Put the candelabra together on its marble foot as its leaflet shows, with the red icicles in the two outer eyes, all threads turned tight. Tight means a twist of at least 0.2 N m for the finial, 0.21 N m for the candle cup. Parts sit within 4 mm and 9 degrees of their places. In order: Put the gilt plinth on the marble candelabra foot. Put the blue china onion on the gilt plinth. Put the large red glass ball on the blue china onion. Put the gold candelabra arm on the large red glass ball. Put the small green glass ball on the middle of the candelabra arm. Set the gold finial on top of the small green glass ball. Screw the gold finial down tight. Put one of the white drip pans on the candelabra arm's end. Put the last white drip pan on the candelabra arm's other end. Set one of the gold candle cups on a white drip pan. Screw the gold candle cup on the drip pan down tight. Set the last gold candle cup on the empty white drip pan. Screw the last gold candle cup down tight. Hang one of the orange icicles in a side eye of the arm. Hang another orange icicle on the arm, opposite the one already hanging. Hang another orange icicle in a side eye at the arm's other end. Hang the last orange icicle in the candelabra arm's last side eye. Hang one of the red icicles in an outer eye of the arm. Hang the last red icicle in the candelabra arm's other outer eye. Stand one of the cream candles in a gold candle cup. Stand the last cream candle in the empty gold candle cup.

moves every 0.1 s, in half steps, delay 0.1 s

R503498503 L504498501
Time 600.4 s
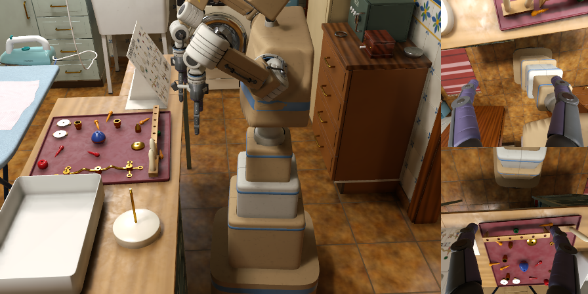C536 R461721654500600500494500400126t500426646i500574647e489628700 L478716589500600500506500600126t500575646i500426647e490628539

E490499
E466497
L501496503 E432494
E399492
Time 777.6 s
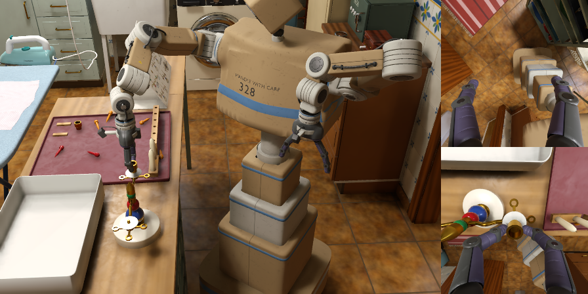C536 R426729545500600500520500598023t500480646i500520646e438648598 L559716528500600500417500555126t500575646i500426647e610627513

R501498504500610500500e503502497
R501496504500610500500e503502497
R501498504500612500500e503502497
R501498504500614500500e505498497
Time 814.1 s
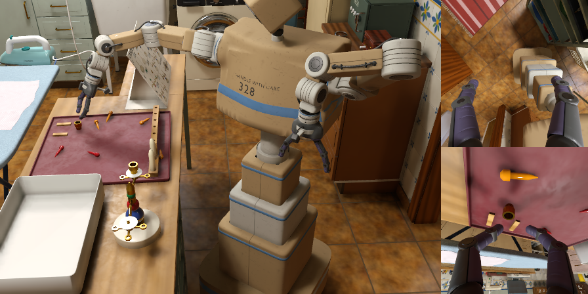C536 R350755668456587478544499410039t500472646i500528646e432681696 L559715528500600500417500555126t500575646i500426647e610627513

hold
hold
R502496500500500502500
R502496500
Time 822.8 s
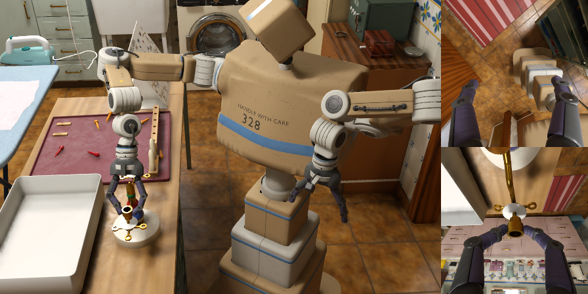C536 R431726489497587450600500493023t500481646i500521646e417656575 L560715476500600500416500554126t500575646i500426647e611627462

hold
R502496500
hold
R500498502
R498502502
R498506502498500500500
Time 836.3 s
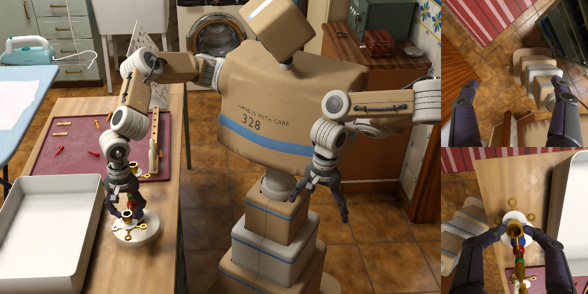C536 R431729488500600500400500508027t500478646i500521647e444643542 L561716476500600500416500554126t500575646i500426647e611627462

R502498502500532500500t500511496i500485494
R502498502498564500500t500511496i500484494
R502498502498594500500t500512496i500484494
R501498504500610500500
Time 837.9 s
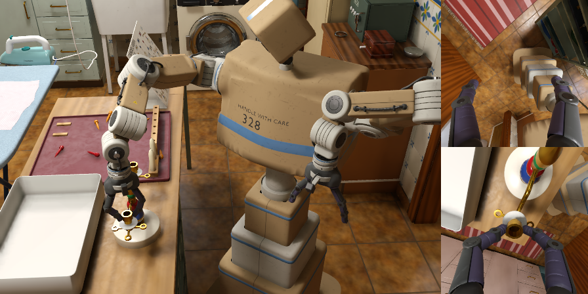C536 R431730488499600500596501529024t500480646i500520646e442648541 L561716476500600500416500554126t500575646i500426647e611627462

R501496506500614500500
R503496507500612500500e508502492
R503498507500614498500
R503496505500614500500e508502494
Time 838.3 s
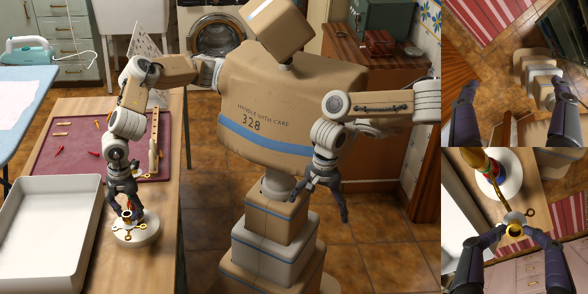C536 R430730488499600500587501450024t500480646i500520646e442649541 L561715476500600500416500554126t500575646i500426647e611627462

R503498505500612500500e508502494
R503498505500612500500e507500495
R503496505500612500500e505504495
R503496505500614500500e503506497
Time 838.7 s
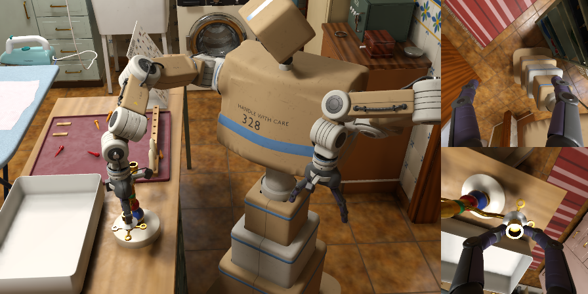C536 R430730488499600501513501401024t500480646i500521646e443649540 L561716476500600500416500554126t500575646i500426647e611627462

R503498505500614500500e505502495
R503498505498616500500
R503496505498612500500e499510496
R501498504500612500500
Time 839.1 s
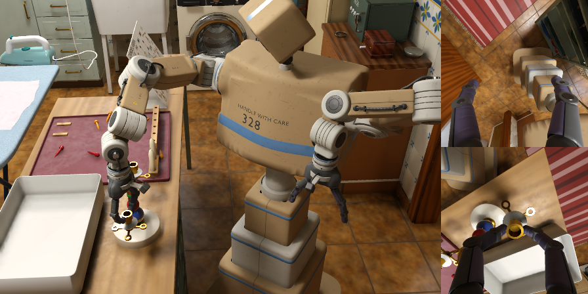C536 R431730488500600500445500417024t500480646i500521646e442649541 L561716476500600500416500554126t500575646i500426647e611627462

R502498502500604500500t500508497i500488496
R502496502500570500500t500503499i500496499
Rt500499500i500501500
Rt500497500i500503500
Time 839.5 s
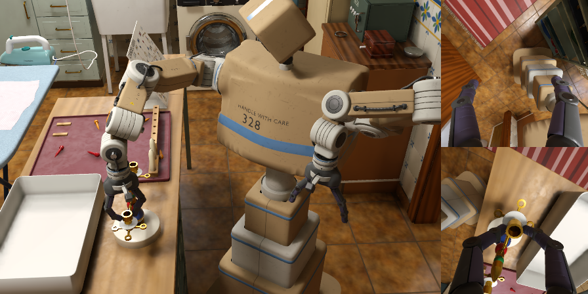C536 R430730488500600501407501463026t500479646i500521646e442652540 L561716476500600500416500554126t500575646i500426647e611627462

Rt500497500i500504500
R503498505
Rt500498500i500502500
Rt500498500
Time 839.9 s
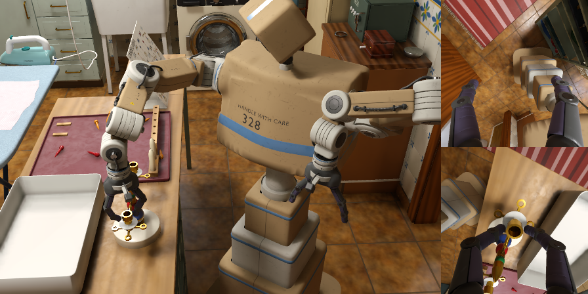C536 R431730488500600500407500463032t500476646i500525646e442652540 L561716476500600500416500554126t500575646i500426647e611627462

R501498504i500501500
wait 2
R501498504500456500500
R501498504500410500500e508482502
R503498505498388500500
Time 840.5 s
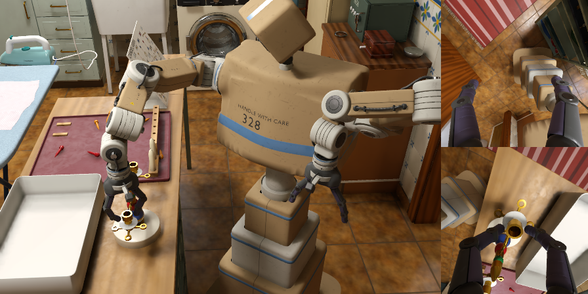C536 R430730488500600501412501453035t500474646i500525646e442652540 L561716476500600500416500554126t500575646i500426647e611627462

R503496505500384500500
R501496504500386500500
R502498502500382500500
R502498502500384498500e507496497
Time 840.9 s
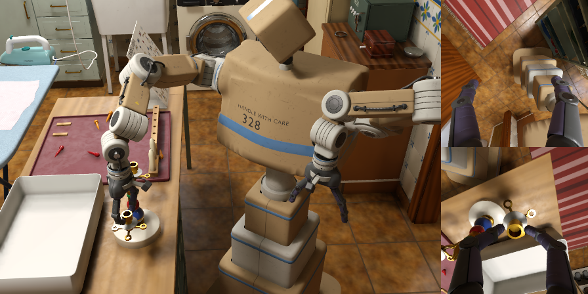C536 R431730488500600501474501404035t500474646i500526646e443647541 L561716476500600500416500554126t500575646i500426647e611627462

R501498504500386500500e503504495
R502498502500384500500
R501498504500386500500e503504497
R502496502500386500500
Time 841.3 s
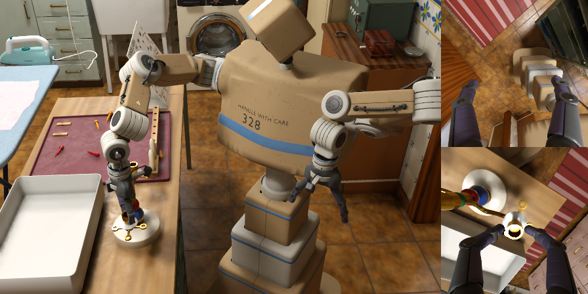C536 R431730488500600501555501416035t500474646i500526646e444646541 L561716476500600500416500554126t500575646i500426647e611627462

R501498504500386500500e501506496
R501498504500384500500
R501498504500386500500e501506496
R502496502500384500500e501508496
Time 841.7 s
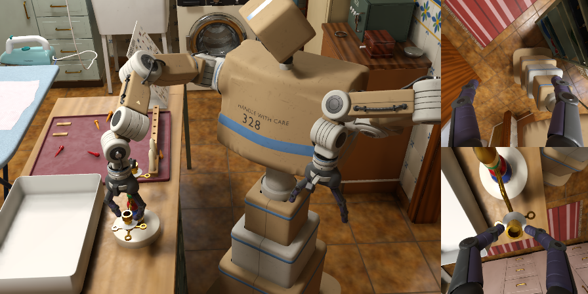C536 R431730488499600500598501482035t500474646i500526646e443645541 L561716476500600500416500554126t500575646i500426647e611627462

R501498504500386500500
R501498504500386500500e503504497
R501498504500384500500
R502498502500386500500e503506495
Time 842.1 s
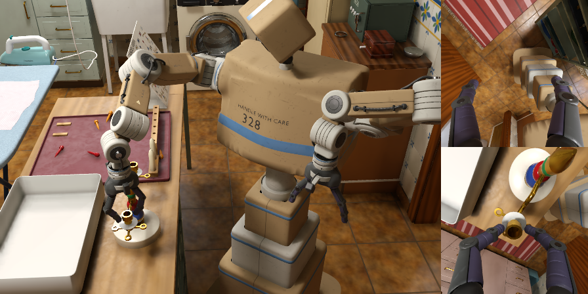C536 R431730488500600500572500569035t500474646i500526646e443645542 L561716476500600500416500554126t500575646i500426647e611627462

R502496502500386500500e501508496
R501498504500384500500
R501498504500384500500e500506498
R501496504500384500500
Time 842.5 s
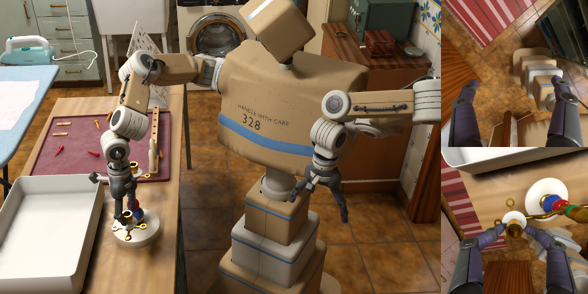C536 R431730488500600500509500600035t500474646i500526646e443645542 L561716476500600500416500554126t500575646i500426647e611627462

R499498504500384500500e501508496
R502498502500384500500
R502498502500386500500t500505500i500496500e504508493
R502496502500386500500
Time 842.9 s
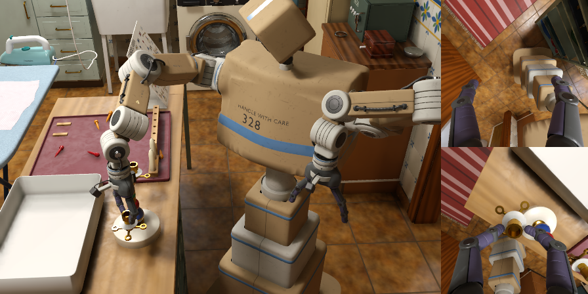C536 R431730488500600500425500566035t500474646i500526646e443645542 L561716476500600500416500554126t500575646i500426647e611627462

R501498504500394498500t500505500i500496500
R501498504500432500500t500505500i500496500
Rt500502499i500498499
R501498504500510500500t500506498i500492498
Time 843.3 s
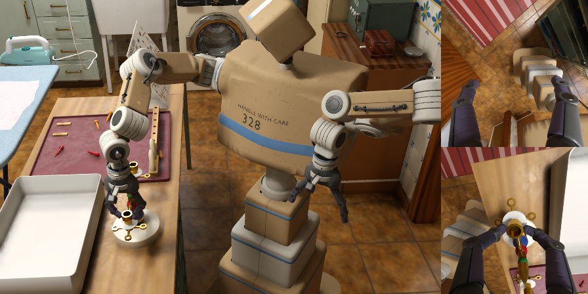C536 R431730488500600500401500513027t500479646i500522647e444644542 L561716476500600500416500554126t500575646i500426647e611627462

R499498504500532500500t500509496i500486495
R501498504500564500500t500511496i500484495
R501498504498596500500t500512496i500484495
R501498504500612500500t500511496
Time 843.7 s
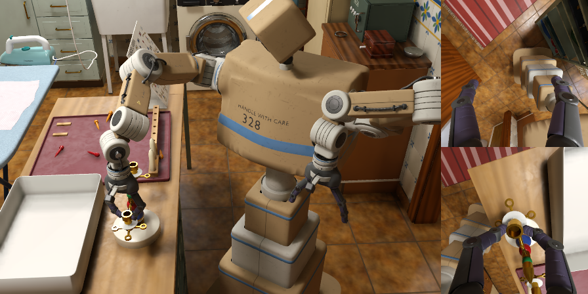C536 R431730488500600500410500543024t500480646i500521646e443646542 L561716476500600500416500554126t500575646i500426647e611627462

R501498504500612500500
R501498504500614500500
R501498504500614500500e501510496
R501498504500612500500
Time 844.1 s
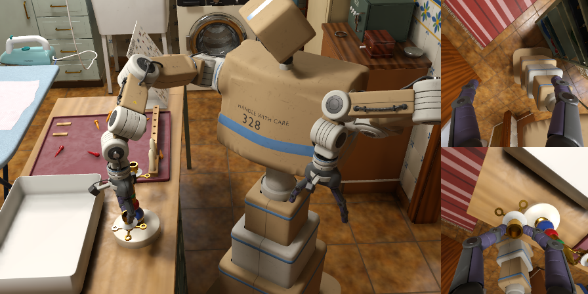C536 R431730488500600499469501595024t500480646i500520646e441649541 L561716476500600500416500554126t500575646i500426647e611627462

R501496504500612500500e505502495
R501498504500614500500e508500494
R501498504502614500500e510500494
R501498504500614500500e508502492
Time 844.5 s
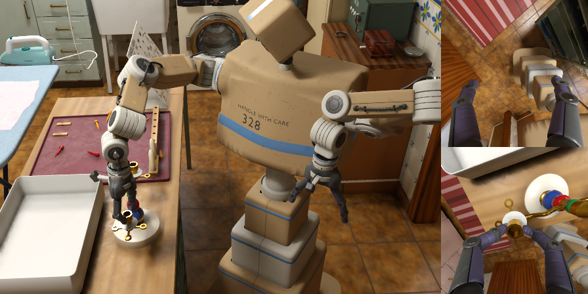C536 R431730488500600499547501588024t500480646i500520646e442649541 L561716476500600500416500554126t500575646i500426647e611627462

R501498504500614500500
R501498506500612500500e506504493
R501498506500614500500e508500494
R503496505500612500500e508500494
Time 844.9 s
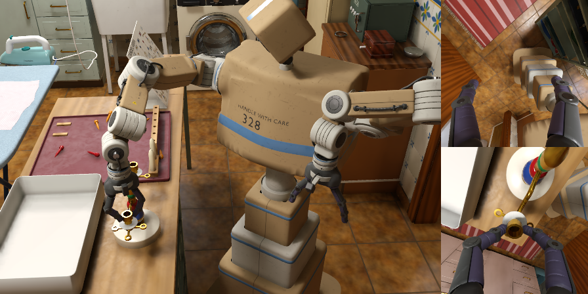C536 R431730488500600500597500526024t500480646i500520646e442649541 L561716476500600500416500554126t500575646i500426647e611627462

R503498505500614500500e506504493
R503498505500614500500
R503498505500612500500e508502494
R503498505500614500500
